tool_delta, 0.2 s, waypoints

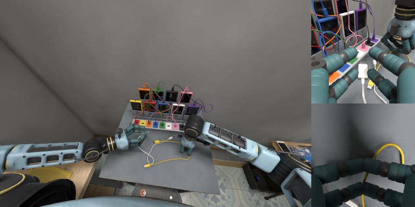R 170 595 210, 6 100 -2, -36 1 -93, 0, tips 19 -3 107, 19 5 108, -19 5 108, -19 -5 108. L -61 482 237, 87 21 45, 46 0 -89, 14, tips 19 15 132, 19 -15 131, -19 -14 133, -19 14 132. Base. Camera 623, 0 75 67, 100 0 0

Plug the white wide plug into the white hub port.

R506500467499498501500t500516483i500477471m500477470r500524470 L500500500500500500499i500500500m498510497r499489497
